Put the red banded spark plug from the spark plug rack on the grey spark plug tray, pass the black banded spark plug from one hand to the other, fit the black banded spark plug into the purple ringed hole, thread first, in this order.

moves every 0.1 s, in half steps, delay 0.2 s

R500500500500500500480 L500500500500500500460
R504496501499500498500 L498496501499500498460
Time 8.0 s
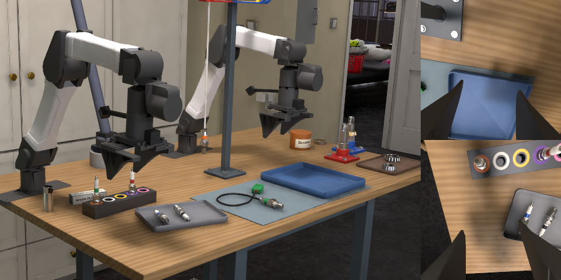C514 R457604576501600500565500576075 L553604690500600500564500577075

R508488500495502495500 L492492506495500495467
R516476500490506491500 L486482515489500489500
R528464503483508485500 L475474524482500483500
R533456507477510479500 L466472534476500475500
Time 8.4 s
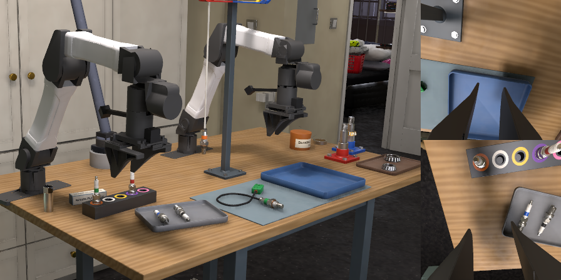C514 R458602576504600497566500575055 L551603691503600496564501577033

R535452509474512474500 L458474540473500470500
R531456515470512471500 L451480543471500469500
R527464522470512471500 L449488544471500469500
R519476528470514473500 L447492542470502467500
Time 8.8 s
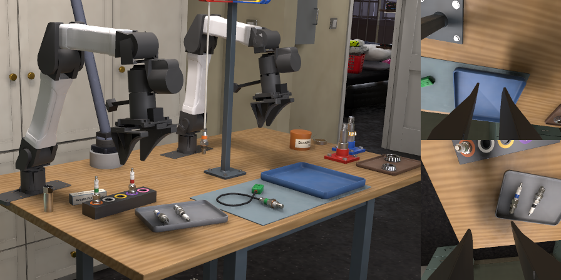C514 R464594578518596481571501571055 L544598698521596480564502576033

R513488535470514473500 L445490535470502467500
R507500541467512475500 L443480526471506467500
R500508548466512474500 L440468521471508469500
R491522556467512475500 L439460512472514472500
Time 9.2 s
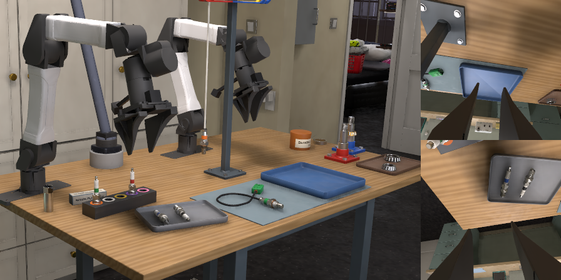C514 R467591585531586460577502564055 L534595705539584462566503575033

R485534564467514475500 L437460502475520477500
R479544569467514475500 L438468485480526482500
R472552571469512475500 L439476473485532488500
R469556570471510478500 L438490462491538495500
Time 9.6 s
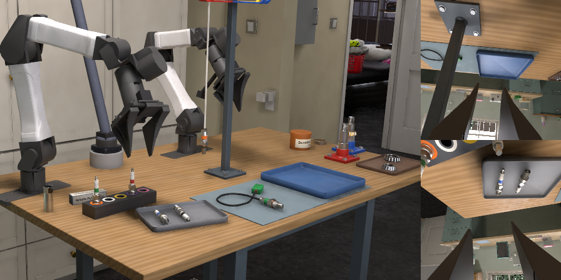C514 R464596597539570441582502557055 L522588705545569444576504565033

R468556564474510481500 L437496458494540498500
R471548554476508483500 L436500460494540498500
R476538543481504487500 L439500465494536498500
R483526531484502490500 L451500474496530501500
